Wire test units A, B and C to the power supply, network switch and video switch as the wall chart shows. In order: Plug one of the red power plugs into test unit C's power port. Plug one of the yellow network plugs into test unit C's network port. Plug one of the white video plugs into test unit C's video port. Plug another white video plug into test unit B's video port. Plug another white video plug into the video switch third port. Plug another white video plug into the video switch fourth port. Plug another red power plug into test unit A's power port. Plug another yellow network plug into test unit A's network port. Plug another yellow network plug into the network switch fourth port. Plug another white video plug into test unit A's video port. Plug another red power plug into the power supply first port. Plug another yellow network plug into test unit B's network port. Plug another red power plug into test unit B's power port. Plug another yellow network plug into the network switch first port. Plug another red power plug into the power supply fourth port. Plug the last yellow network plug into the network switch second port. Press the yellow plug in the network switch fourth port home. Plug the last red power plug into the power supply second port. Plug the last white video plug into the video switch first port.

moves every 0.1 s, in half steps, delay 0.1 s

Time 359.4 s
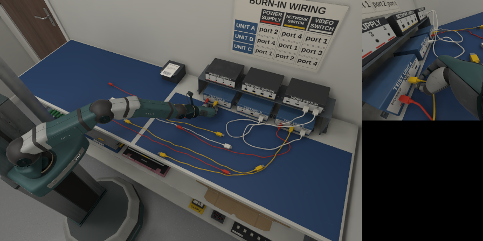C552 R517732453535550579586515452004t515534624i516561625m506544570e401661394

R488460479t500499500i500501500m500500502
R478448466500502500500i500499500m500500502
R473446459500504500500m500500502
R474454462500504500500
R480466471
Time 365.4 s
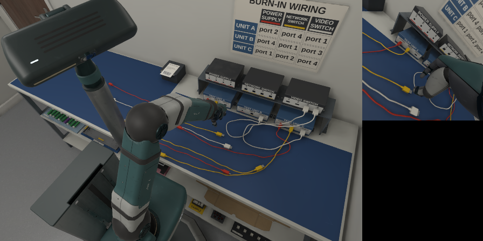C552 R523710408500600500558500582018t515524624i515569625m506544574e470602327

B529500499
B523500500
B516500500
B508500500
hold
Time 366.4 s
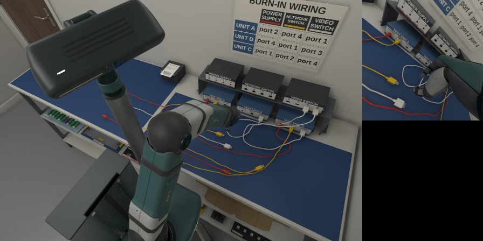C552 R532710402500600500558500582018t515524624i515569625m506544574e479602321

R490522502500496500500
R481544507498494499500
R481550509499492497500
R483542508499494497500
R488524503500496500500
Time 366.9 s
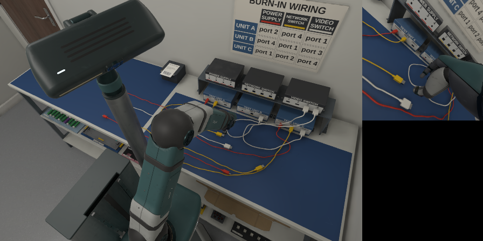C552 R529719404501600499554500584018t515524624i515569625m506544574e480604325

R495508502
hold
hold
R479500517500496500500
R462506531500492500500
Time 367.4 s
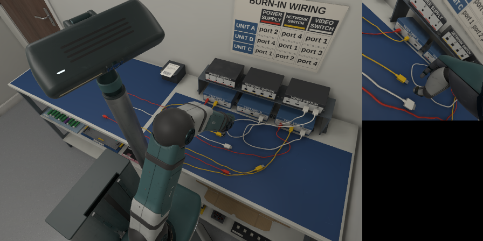C552 R528721405501600499553500585018t515524624i515569625m506544574e481605327

R464526530500492500500
R475548522500494500500
R486554511
R494548504
R498536499
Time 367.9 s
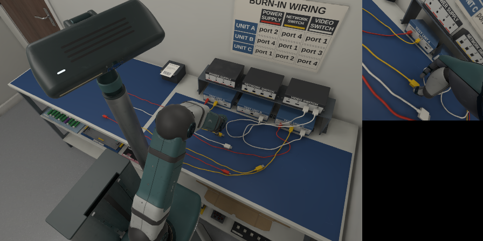C552 R521732411501600499548501588018t515524624i515569625m506544574e482611335

R500526500
R500514500
R500504500
hold
R498502499500500500500
Rt500505500i500496500
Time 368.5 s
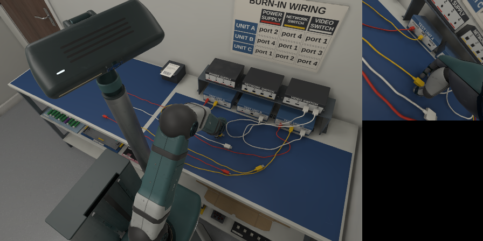C552 R521735411501600499548500588017t515524624i515569625m506544574e483613337

hold
hold
Rt500504500i500495500
R499502497t500503500i500495500
Rt500503500i500494500
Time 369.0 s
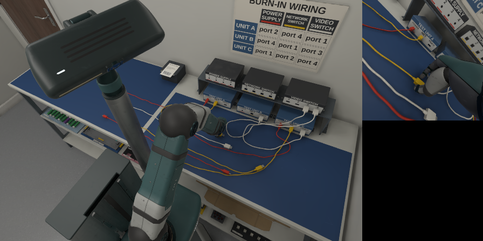C552 R521735411501600500548500588010t515530624i515567626m506544574e483613337

Rt500503500i501493499
Rt500503500i501492499
Rt500503500i501493499
Rt499504500i500496500
Rt500503499i501495499
Rt501508497i502490496m500500497
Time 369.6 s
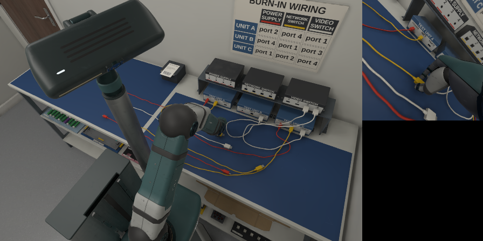C552 R521735411501600500548500588005t515533625i515562626m506544574e483613337

Rt502514495i503484494
Rm500500497
Rt501514495m500500497
Rm500500497
R501498498i502485495m500500497
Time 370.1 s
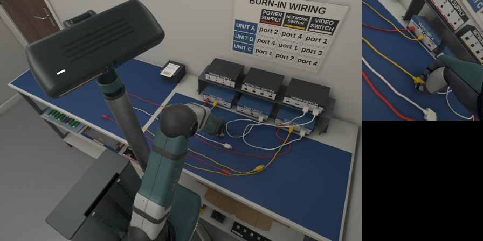C552 R521735411501600500548500588003t515535624i516560625m507544570e483613337

R501478498t502513496m500500497
R500458500
R500466500m500500497
hold
Rt502514495i502486495m500500497
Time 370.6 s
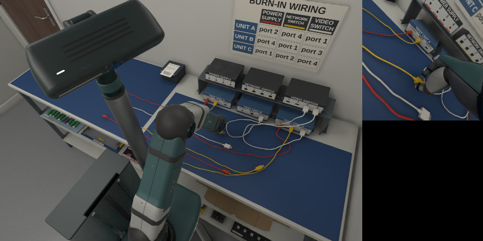C552 R521729410501600499548500588003t516534624i516560625m507544566e481610334

R500500500
R498498499
R497498501495492498500m500501499
R496500505482474492500
R493500506470456484500
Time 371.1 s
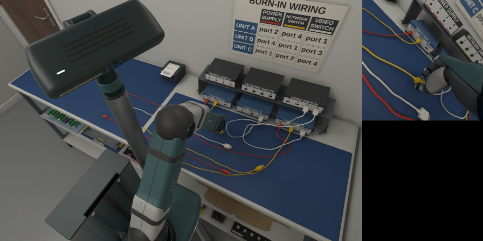C552 R521729410502600498546501589003t516535624i516560625m507544564e481610334

R492498507463440481500
R490498508460430482500
R489500506458428485500
R489500504459426488500
R489500504463422490500
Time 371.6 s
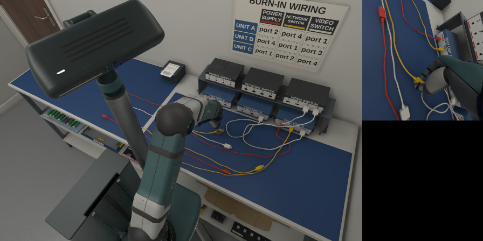C552 R519729411527592472494530595003t516535624i516560625m507545563e481614339

R490498502466422493500
R491498500466422498500
R492500499467422500500
R493498497470420504500
R497502503473426507500
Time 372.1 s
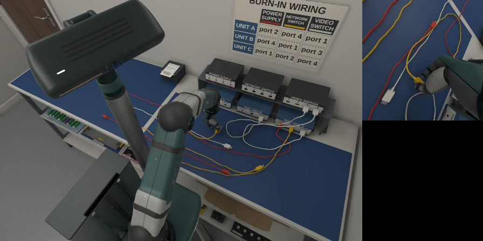C552 R518728412555580476434559546003t516535624i516560625m507545563e480621347

R505512518479440508500
R513522530486458507500
R517522536494480504500
R514516528
R507508514
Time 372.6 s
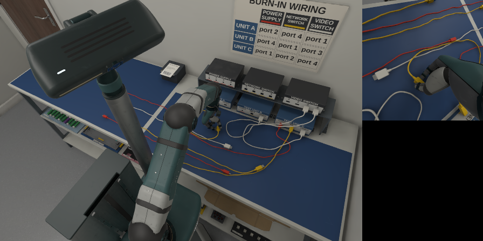C552 R520732418558581488419559507003t516535624i516560625m507545563e483631353

hold
hold
hold
R500500500500500500500t500508498i501492498
Rt500501500i500499500
Rt500498500i500502500
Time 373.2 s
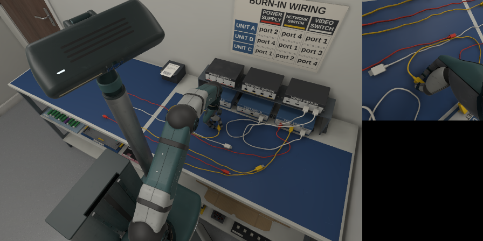C552 R521733419558581488419559507004t516534624i516561625m507545563e483634355

Rt500496500i500504500
Rt500492500i500508500m500500502
Rt500492500i500508500m500498504
Ri500505500m500497505
Rt499497500i499504500m500499507
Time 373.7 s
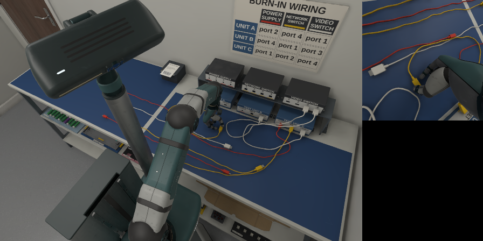C552 R521733419558581488419559507015t516525624i516567625m507543567e483634355

Ri499504500m499500506
Ri499505500m499501505
R498486499m500500502
R494458499i499505501m500501502
R499434497503508499500i499501500
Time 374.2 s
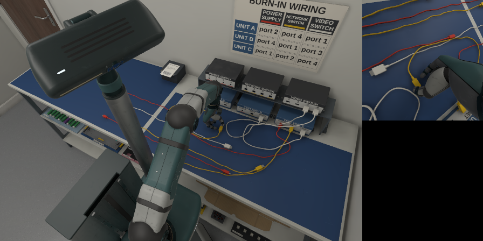C552 R521731419558581488419559507018t515524624i515571625m506543573e483633354

R513426491509530495500i500498500
R530440483517554492500
R545466474524576491500
R553486471527588493500
R553492469530590496500
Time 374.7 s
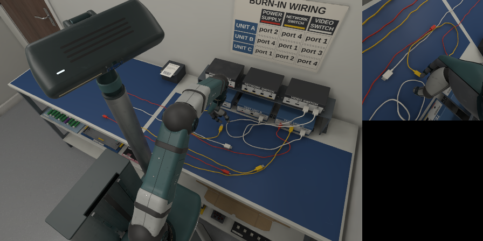C552 R528716415553580473437559550019t515524624i515570625m506544574e483622346

R554492468534590498500
R553492465538590499500
R554490463539588502500
R553490460540588505500
R552492458542586508500
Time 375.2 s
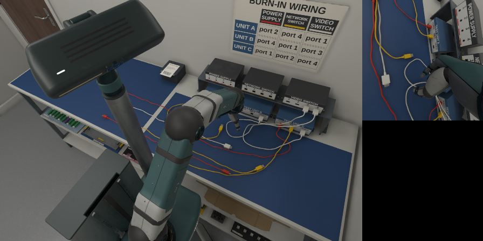C552 R541715405525591468503533594019t515524624i515570625m506544574e487613334

R551492455546584510500
R550492452548582511500
R550492448552580511500
R549494445556578512500
R545496444558576513500
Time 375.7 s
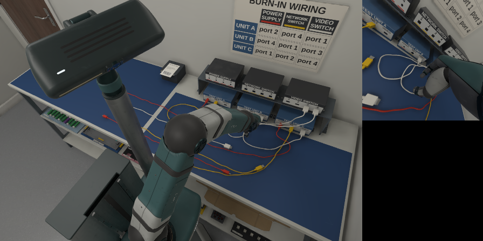C552 R555713393500600510577494563019t515524624i515570625m506544574e488605320

R544498443561572515500
R543500440566570515500
R541502439568566515500
R541502439572562515500
R538504445569554514500
